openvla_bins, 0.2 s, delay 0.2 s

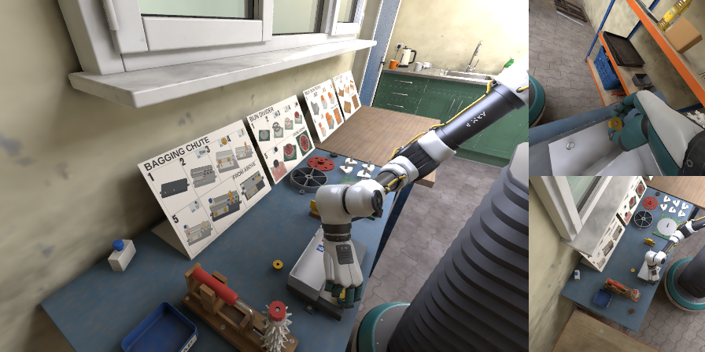R 183 275 571, -4 83 55, 14 55 -82, 19, tips 15 33 123, 24 66 124, 6 68 124, -10 40 63, -21 40 57. Base. Camera 586, 4 -83 -55

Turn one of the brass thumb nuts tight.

129 128 128 128 172 158 8 129 133 125 128 125 127 128 125 127 128 128 127 128 128 127 128 128 128
